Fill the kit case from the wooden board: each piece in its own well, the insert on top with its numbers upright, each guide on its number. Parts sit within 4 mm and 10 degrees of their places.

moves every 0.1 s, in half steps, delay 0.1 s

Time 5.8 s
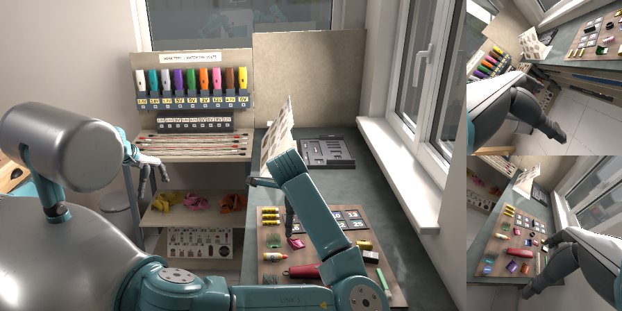C526 R531641445500600500553500585096t515488623i521606624m504606625e541632367 L427654515500600500447500415096t515512623i521394624m504394625e349639488

hold
B503502499
B512506496
B524511492
B536517489
B546521486
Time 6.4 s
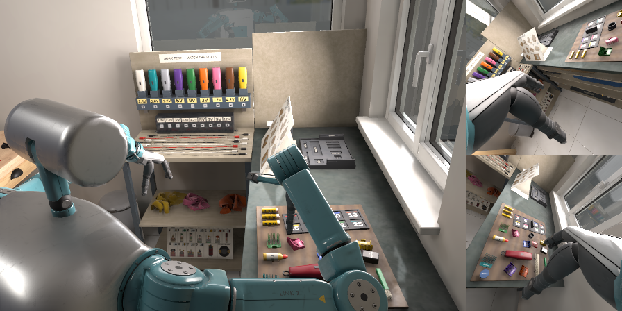C526 R534641452500600500555500584096t515488623i521606624m504606625e542632374 L431654524500600500446500416096t515512623i521394624m504394625e352639499

B552524484
B555526483
B556527483
B554525483
B549523485
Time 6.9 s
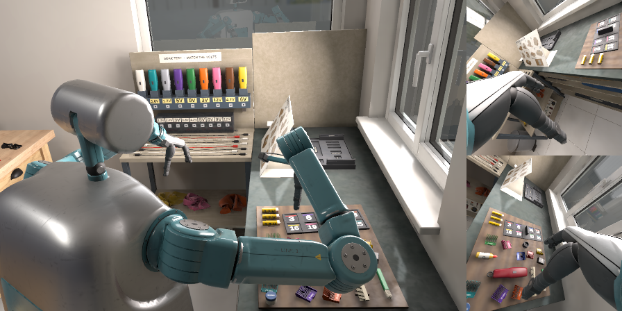C526 R543641477500600500560500580096t515488623i521606624m504606625e546632398 L444654556500600500440500420096t515512623i521394624m504394625e365639535

B542519487
B532515490
B521510493
B509505497
B506504498
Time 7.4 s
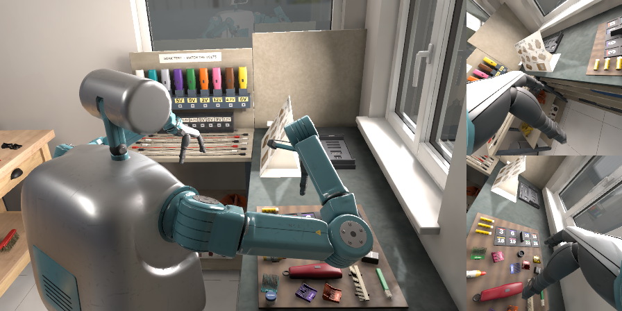C526 R549641490500600500562500578096t515488623i521606624m504606625e549632410 L453654572500600500438500422096t515512623i521394624m504394625e372639554

B513508495
B526516491
B537523488
B546528486
B551531484
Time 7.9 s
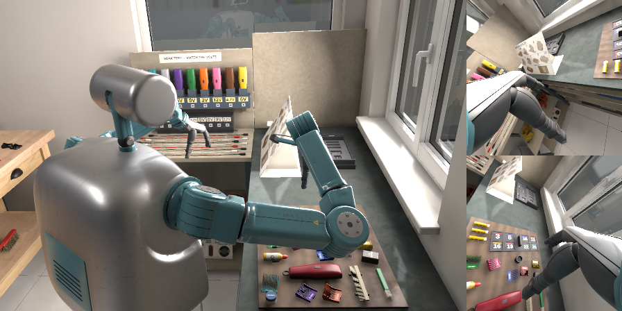C526 R552641500500600500565500576096t515488623i521606624m504606625e550632419 L458654585500600500435500424096t515512623i521394624m504394625e376639566

B554532482
B553532482
B550530483
B545527485
B537523488
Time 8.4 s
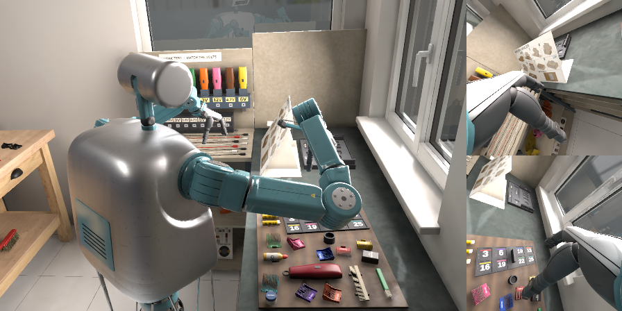C526 R561641526500600500570500572096t515488623i521606624m504606625e555632447 L474654617500600500430500428096t515512623i521394624m504394625e393639607

B527517491
B516510494
hold
hold
hold
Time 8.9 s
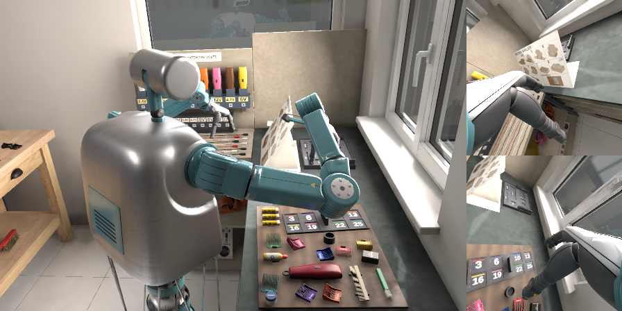C526 R564641533500600500571500570096t515488623i521606624m504606625e556632454 L479654625500600500429500430096t515512623i521394624m504394625e397639617

hold
hold
hold
hold
hold
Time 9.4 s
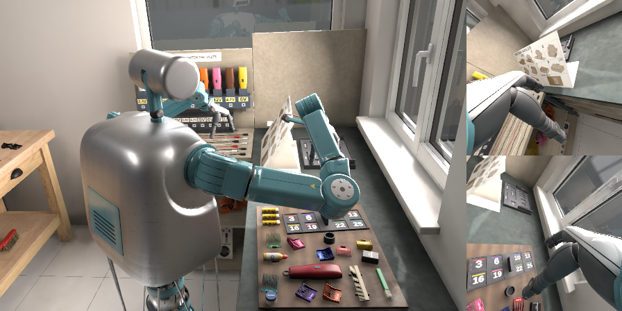C526 R564641532500600500571500570096t515488623i521606624m504606625e556632454 L479654625500600500429500430096t515512623i521394624m504394625e397639617

Ri499500500m500490500
Ri497500500m500466493
Ri495500500m501445471
Ri495500500m502451457
Rm502473462
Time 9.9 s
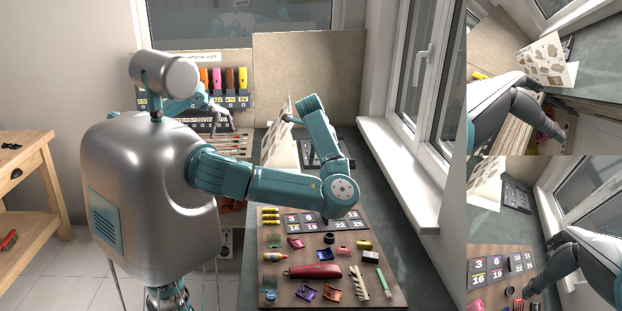C526 R564641532500600500571500570075t515488623i517605624m505551599e556632454 L479654625500600500429500430096t515512623i521394624m504394625e397639617

hold
Rm500497492
Rm500500495
Rm500501496
hold
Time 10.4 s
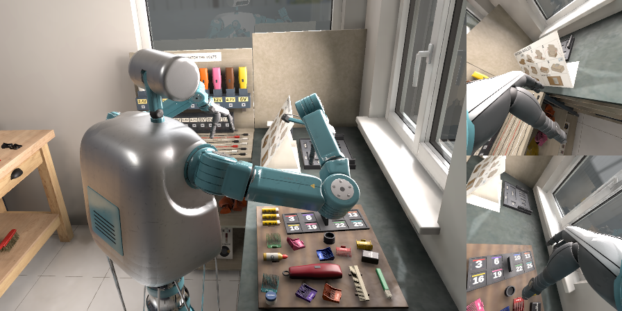C526 R564641532500600500571500570072t515488623i515605624m506544575e556632454 L479654625500600500429500430096t515512623i521394624m504394625e397639617

Rm500500499
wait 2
R512514485500484500500t500501500i500496501 Lt500499500i500501500m500501500
R526530467500466500500t500506502i500488502 Lt500494501i500506501m500507500
R543548448500446500500t500512501i500483498 Lt500489501i500511501m500512500
R552560437500432500500t500514501i500486495 Lt500485501i500514501m500512500
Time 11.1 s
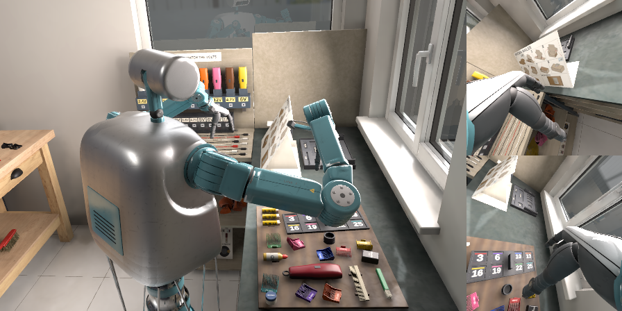C526 R569647526500600500554500584060t515493625i515593625m506544574e554633442 L479654625500600500429500430090t515506624i521401625m504400625e397639617

R556564431500424500500t500511498i500489488 Lt500487500i500512500m500512500
R557564428500422500500t500509493i501489485 Lt500488500i500511500m500512500
R552566426500420500500t500511486i501490489 Lt500487500i500511500m500512500
R544570422500420500500t500510484i500497494 Lt500487500i500512500m500512500
R533570420499418498500t501511488i500498498 Lt500489500i500512500m500512500
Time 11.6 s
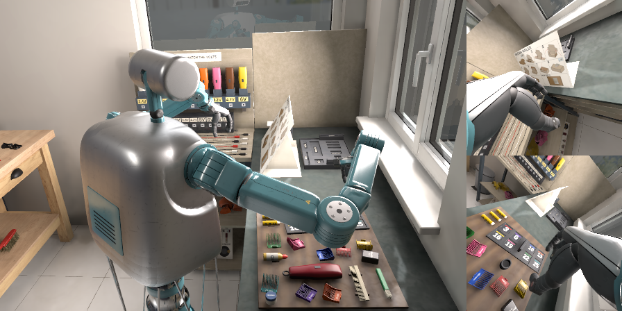C526 R583664507499600500487500599031t516513612i516576608m506544574e549633429 L479654625500600500429500430050t515485625i521421626m504419625e397639617

R522570418499416498500t499499500i500497499 Lt500491500i500512500m500512500
R510570416499416498500t499500503i501494499m500500498 Lt500491500i500512500m500512500
R501570413499416498500t500502498i500499500m501500500 Lt500490500i500506500m500505500
R492568412497418499500t501503496m500500501 Lt500497500i500505500m500505500
R485568412497420499500m500500501 Lt500496500m500503500
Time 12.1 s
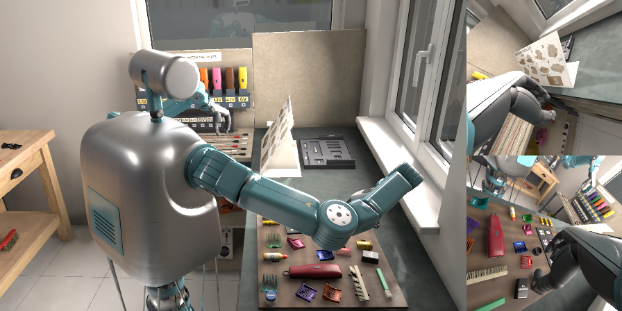C526 R586681487501600501428500570025t516518609i517572607m507543574e549637432 L479654625500600500429500430024t515473625i521434626m504433625e397639617

R481568411497422499500t501502499 Lt500498499i500504499m500502499
R480570414497424499500t500502499i500498499m500500499 Lt500493498i500505498m500502499
R483578428497434499500t500502500i500500501 Lt500499500i500501500m500501500
R487586445497450499500t500501500i500498500 Lt500497500i500501500m500501500
R492578467498470501500i500501500 Lt500497500i500502500m500502500
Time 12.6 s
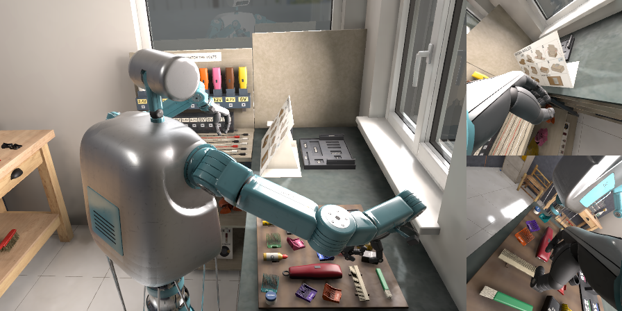C526 R581702465501600501401501510023t516520606i517573608m506543574e547642432 L479654625500600500429500430016t515469624i521439625m504437625e397639617

R497558486498486501500m500500501 Lt500501500i500498500m500500501
R499532496i500501500
Lm500499500
R500500500499500498500
hold
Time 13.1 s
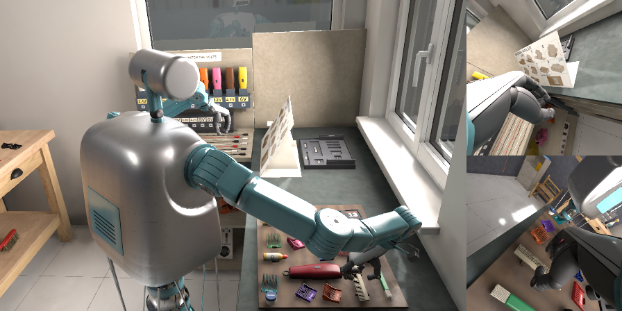C526 R581710463500600500400500504023t516521606i517573607m506543575e547645434 L479654625500600500429500430018t515469624i521437625m504437625e397639617

hold
R501516504
R502530506501500502500
R501536504
R501532502
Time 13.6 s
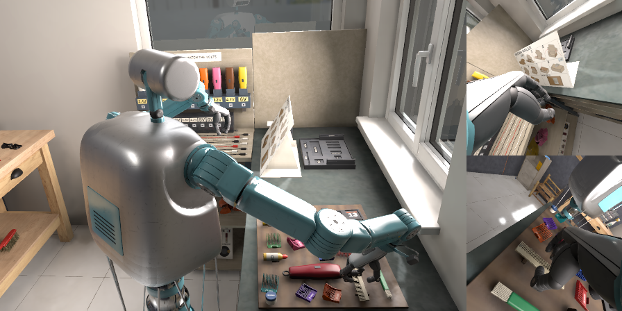C526 R581714464500600500400500504023t516521606i517573607m506543575e547646436 L479654625500600500429500430018t515469624i521437625m504437625e397639617

R500520500
hold
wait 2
Rt501505500i501495500
hold
Ri500495500
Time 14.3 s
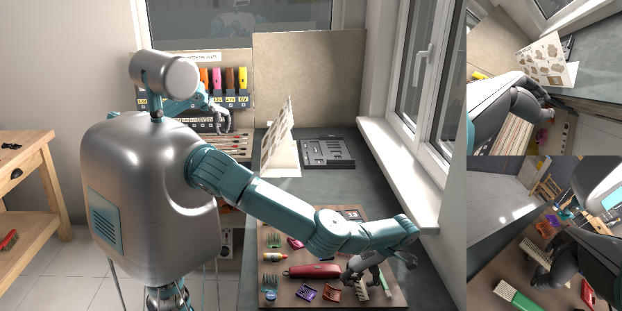C526 R581718464500600500400500504018t517524606i517570607m506543575e547648439 L479654625500600500429500430018t515469624i521437625m504437625e397639617

Rt500502500i500495500
Ri500495500
Rt500502500i501495500
Rt500503500i500495500
Rt500499500i500499500
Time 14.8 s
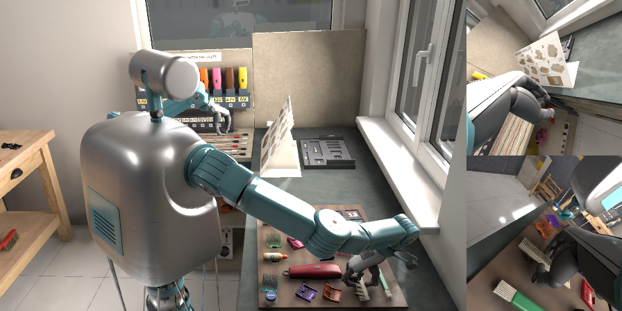C526 R581718464500600500400500504013t517526607i518564608m506543575e547648439 L479654625500600500429500430018t515469624i521437625m504437625e397639617

Rt500502499i500498499m500500498
R500502500t500503498i500497498m500500497
Rt501504498i501496498m500500497
Rm500500497
Rt500503499m500500497
Rm500500497
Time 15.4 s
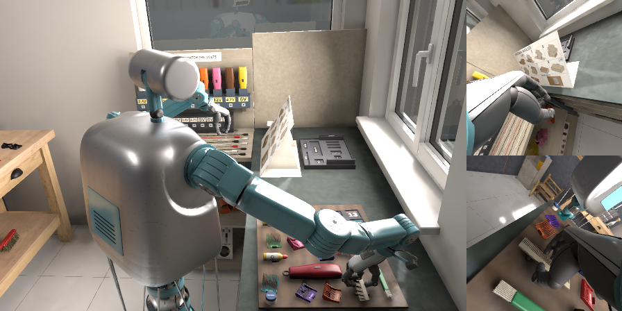C526 R581718464500600500400500504012t518527607i518565608m506544571e547648439 L479654625500600500429500430018t515469624i521437625m504437625e397639617

hold
Rm500500497
hold
hold
Rm500501498
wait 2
R500478500t499505498i501493497 L526506501494490506500
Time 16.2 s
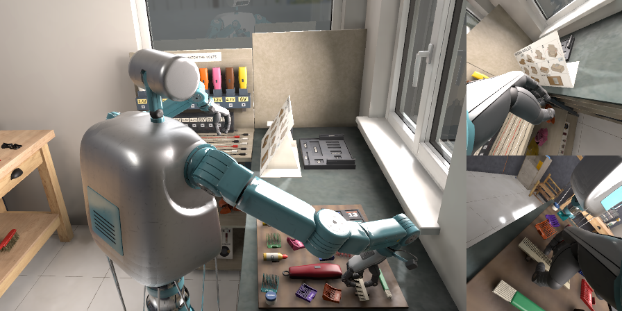C526 R581718464500600500400500504012t518527607i518565608m506544565e547648438 L479654625500600500429500430018t515469624i521437625m504437625e397639617

R499452503500502500500t499506497i501491496m500500499 L554512502487478511500
R492428520501506502500 L582516498478466516500
R478422540500512506500t500507497m500500498e507466478 L595522493473458520500e632474478
R462438567500520513500e509476495 L598524488469454520500e630460470
R452462585502526516500e505498509 L591524482468452518500e619462459
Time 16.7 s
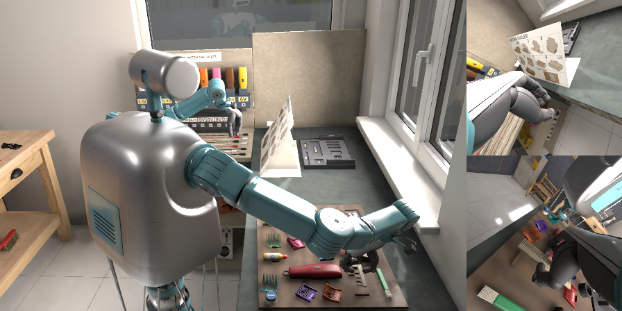C526 R578703469498600500401498510012t517527607i517565608m506545563e548642433 L496658624489598481451478416018t515469624i521437625m504437625e426634613

R448478597504528518500e502514516 L583526472467452514500
R448482597506528517500 L576526464465452510500e594470447
R448482597506528517500 L565528457464452507500e573462455
R448482597507530514500 L557526452463452503500e556462461
R446482598507530514500 L550526444464450500500e539482467
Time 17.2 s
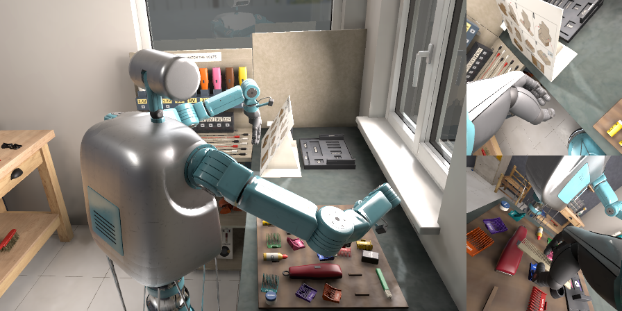C526 R565697492485599505406484531012t517527607i517565608m506545563e548645437 L515664615493586450488449415018t515469624i521437625m504437625e446627602

R445482596508530516500 L543526436463450496500e525508476
R445482596510528516500e488532519 L535528426464452494500e502536489
R447482595509528514500e485534518 L527528420462452490500e481554505
R446482594511530513500 L519530410464452488500e462574512
R447482595511530513500 L511530407466454487500e454586508
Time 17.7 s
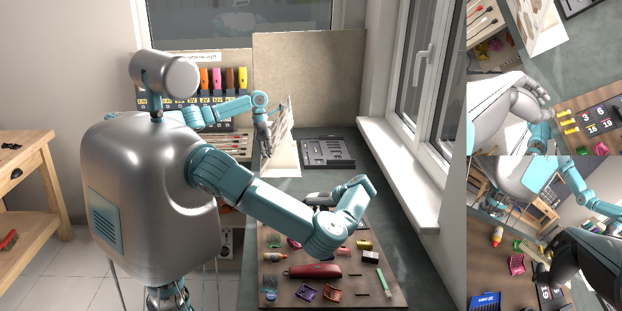C526 R549692520474595517422469554012t517527607i517565608m506545563e545653442 L528670594527562426521421442018t515469624i521437625m504437625e448635598

R446482594511528513500 L504522418472464487500
R445482594513528512500 L499514439481472488500
R446482594514530510500 L499508468489484493500
R448484591514528510500
R459488574511522507500
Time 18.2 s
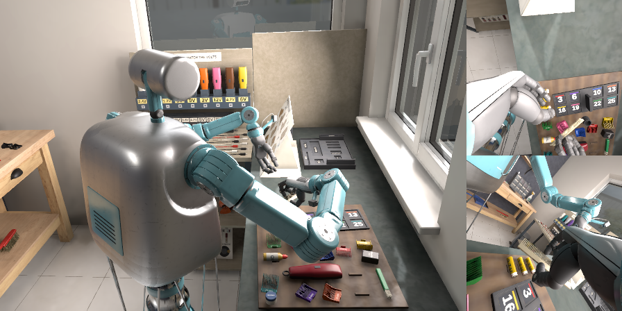C526 R536687543471590532440457567012t517527607i517565608m506545563e542660447 L529674578551544427525410463018t515469624i521437625m504437625e441648598

R470492553508516506500 L500500500
R484496527505510502500
hold
R500500500
hold
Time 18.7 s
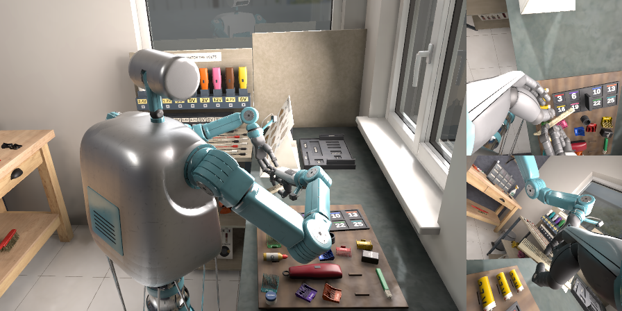C526 R529685555472587541451450571012t517527607i517565608m506545563e539664451 L529674578551544426525410464018t515469624i521437625m504437625e441648598

hold
L513510483502502499500
L524518461504504501500
L535526445504506501500
L537528444506504500500
L531528451
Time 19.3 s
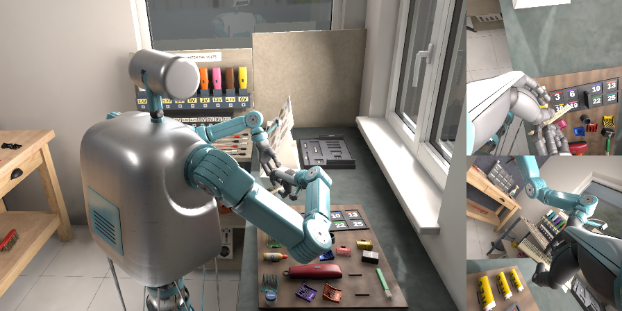C526 R529685555472587541451450571012t517527607i517565608m506545563e539664451 L534677571549546426524411461018t515469624i521437625m504437625e445648594

L523522464
L512512481
hold
hold
Lt500498500i500502500m500502500
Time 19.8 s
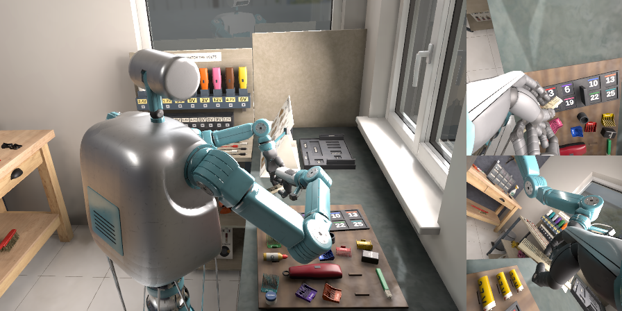C526 R529685555472587541451450571012t517527607i517565608m506545563e539664451 L539682563549547426524412459018t515469624i521437625m504437625e450649588

Lt500496500i500504500m500505500
hold
Lt500497500i500504500m500505500
Lt500497500i500504500m500505500
Li500504500m500505500
Lt500497500i500505500m500505500
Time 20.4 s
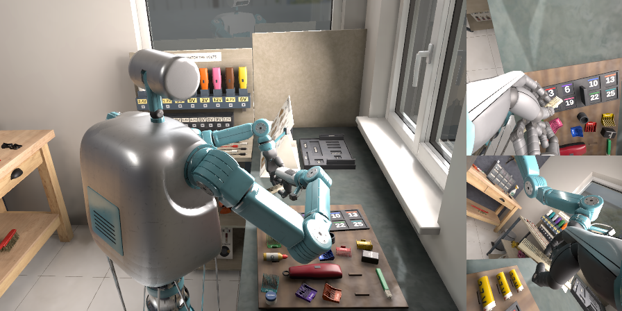C526 R529685555472587541451450571012t517527607i517565608m506545563e539664451 L539682563549547426524412459007t515465624i521442625m504443625e450649588

Lt500497500i500505500m500505500
Lt500497500i500505500m500501500
Lt500498499i500501499m500501499
Lt500493498i500503498m500503498
Lt501489496i499506497m500505497
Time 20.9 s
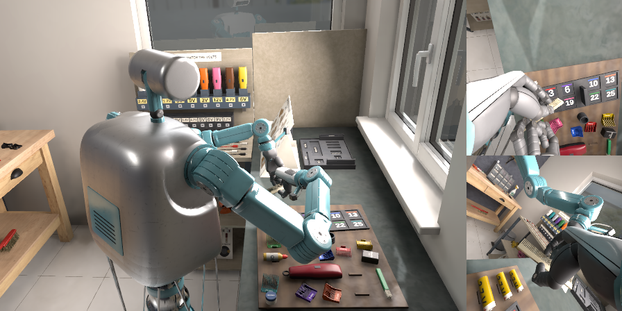C526 R529685555472587541451450571012t518527607i517565608m506545563e539664451 L539682563549547426524412459001t515463624i521448625m504447626e450649588

Lt501489496
Lt501489496i499507497m500506497
hold
Lm501505498
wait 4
Rt500504498i501495498
Rt501500500i500499500
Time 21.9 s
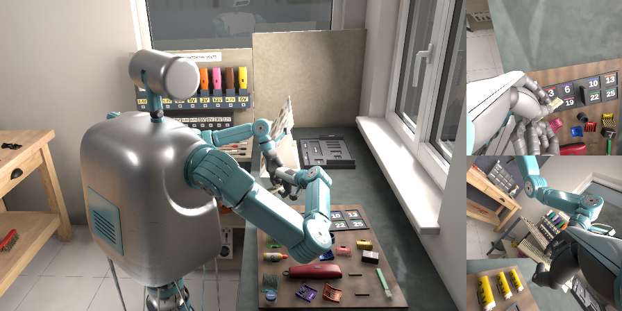C526 R529685555472587541451450571012t517527607i517565608m506545563e539664451 L539682563549547426524412459000t515461624i521448624m505447625e450649588

Rt500499500i500501500
Rt500498500i500502500
Rt499497501i499503500
Rt499496500i499503500
Rt499492501i499508500m500499504
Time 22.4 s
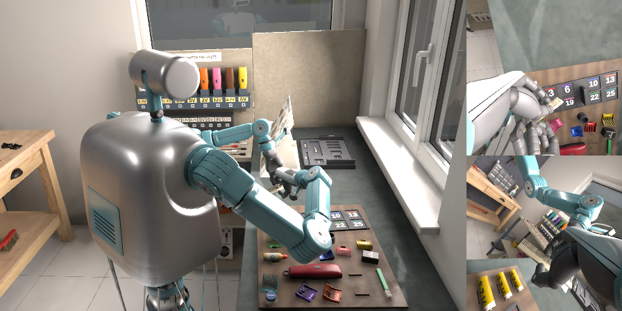C526 R529685555472587541451450571016t517525608i517567608m506545563e539664451 L539682563549547426524412459000t515461624i521448624m505447625e450649588

Rt499495500m500498507
Rt500497499m500498507
Ri500502499m500500506
Rt500500499m500501505
hold
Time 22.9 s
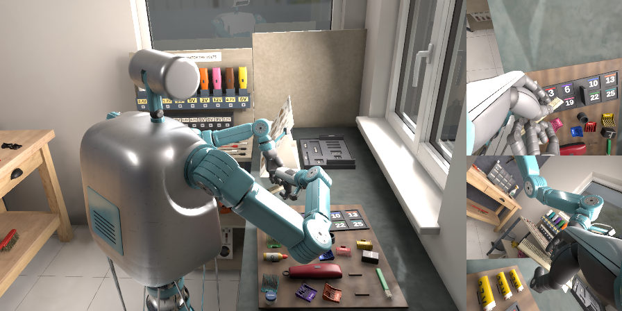C526 R529685555472587541451450571025t517519607i516574608m506542570e539664451 L539682563549547426524412459000t515461624i521448624m505447625e450649588

R502492495
R507476489 Li500506498m500505497
R514460480
R518450474497504499500
R526446465492518496500e522456454 L490506497
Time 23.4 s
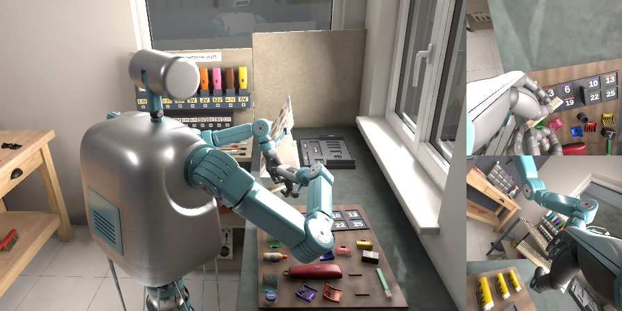C526 R531679552472587541451450572025t516519607i516575607m506544574e541660448 L539682563549547426524412459000t516461624i521448625m504448625e450649588

R532442454484538491500 L475516494500496500500
R537440444475556490500 L453530487500488500500
R539438442471566491500 L432542482500480500500
R543440442469570496500 L418550478500472500500e413564518
R546442443468572499500 L415552475500464500500
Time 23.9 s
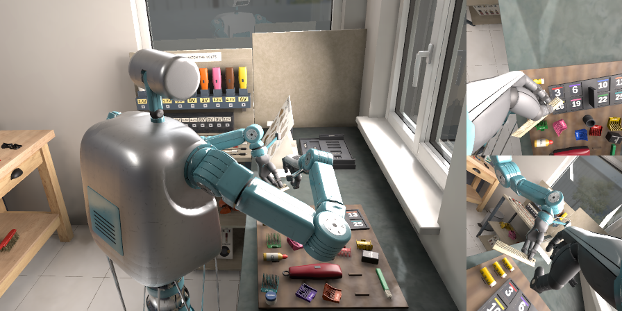C526 R540666540493594533479466592025t516519607i516575607m506544574e546645433 L530688561554547431527412461000t516461624i521448625m504448625e440658591

R548442444467572503500 L425544476498462501500
R550442444469572507500 L445534477498466501500
R544450452474564509500 L467520484500476500500e464534481
R533464463480548509500
R520478478486528507500 L497502499
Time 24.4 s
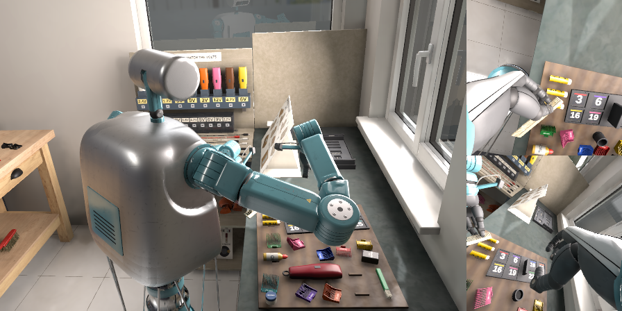C526 R552651524502600507539493592025t516519607i516575607m506544574e550633432 L514698556573547450537412471000t516461624i521448625m504448625e422671590

R509492490492512503500
hold
hold
hold
hold
Le500484519
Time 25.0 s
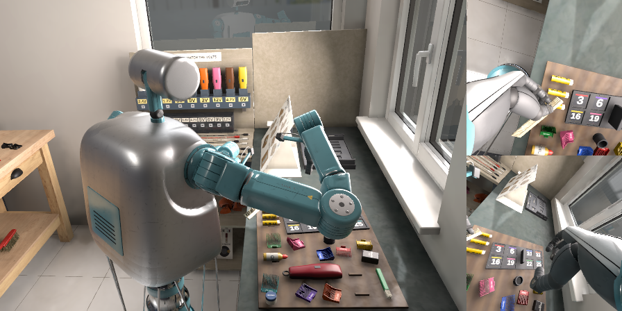C526 R555648521500600500551500586025t516519607i516575607m506544574e552631435 L514698556573547450537412471000t516461624i521448625m504448625e422671589

Le503466537
Le504460541
Le504470528
R500500500
hold
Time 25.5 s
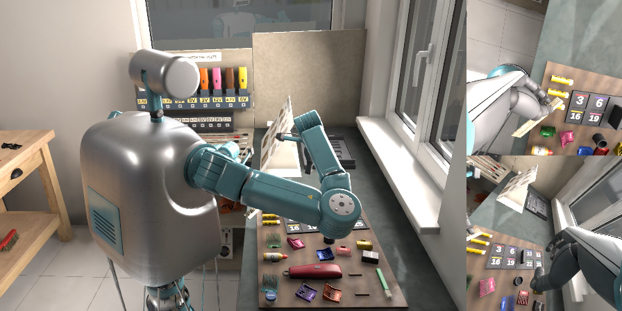C526 R555648521500600500550500586025t516519607i516575607m506544574e552631435 L514698556573547450537412471000t516461624i521448625m504448625e422664596

hold
L503494503504518505500e511500496
L505490507508540510500
L508486512513564512500
L513482519518580515500
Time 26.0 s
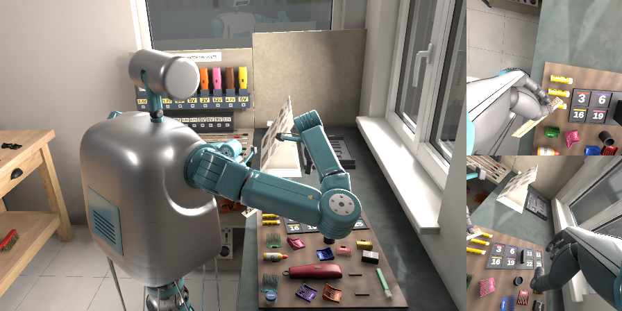C526 R555648521500600500551500586025t516519607i516575607m506544574e552631435 L514697557560552440535415461000t516461624i521448625m504448625e428661597

L515480524521590512500
L516482526522592509500e568428501
L515484529523592505500e562432495
L514484533523592500500
L513486536522592496500
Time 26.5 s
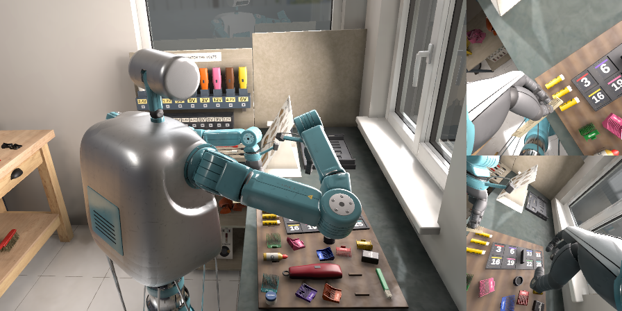C526 R555648521500600500550500586025t516519607i516575607m506544574e552631435 L515693563498569427496427431000t516461624i521448625m504448625e445644597

L512486538521592493500
L512488538517592489500
L510488539515592488500
L507488544512592485500
L506490547511592483500e495478515
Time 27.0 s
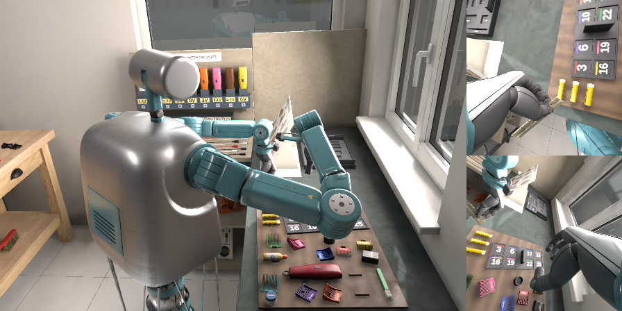C526 R555648521500600500550500586025t516519607i516575607m506544574e552631435 L516690573458580457442440445000t516461624i521448625m504448625e450636595

L505490549508592482500e490478520
L505492549505592483500
L504492552500592483500
L501492555498592484500
L501492557496592484500
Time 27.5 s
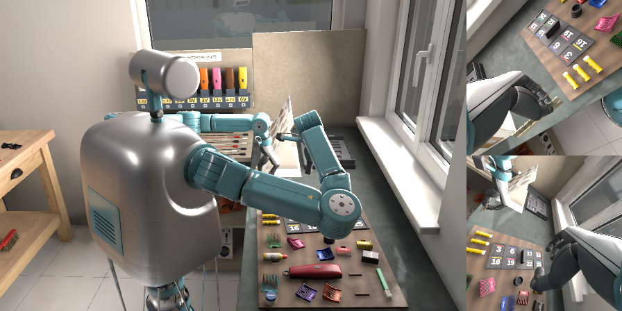C526 R555648521500600500550500586025t516519607i516575607m506544574e552631435 L518688589455589505412455513000t516461624i521448625m504448625e447632600

L501494557495588487500
L500494547494572489500
L500496534495552493500
L500498519499528496500
L500498506499510498500
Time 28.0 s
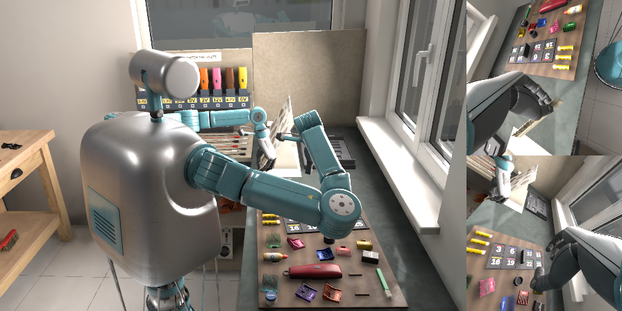C526 R555648521500600500550500586025t516519607i516575607m506544574e552631435 L518687602474594524433465565000t516461624i521448625m504448625e447632600

L500500500
Lt501489496m500504498
hold
hold
hold
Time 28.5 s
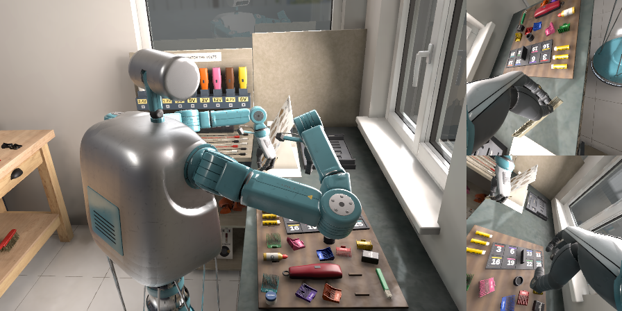C526 R555648521500600500550500586025t516519607i516575607m506544574e552631435 L519687602475594524434465567000t516461623i521448625m504448625e447632600

Le502478506
Le501462510
Le503458509
Le504462505
Le505460502
